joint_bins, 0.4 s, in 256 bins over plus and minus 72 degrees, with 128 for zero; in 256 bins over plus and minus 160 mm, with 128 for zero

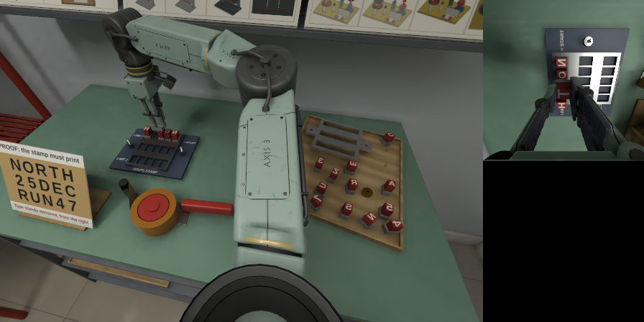R joints -2 108 -95 72 -71 91 161, 706 376 905, -1 -1 -100, -100 -2 1, 21. Torso joints 610. Base. Head 12 49. Camera 232 16 1335, 64 14 -76, 21 -98 0

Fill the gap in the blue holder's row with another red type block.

120 127 126 119 127 129 127 33 128 128 128 128 128 128
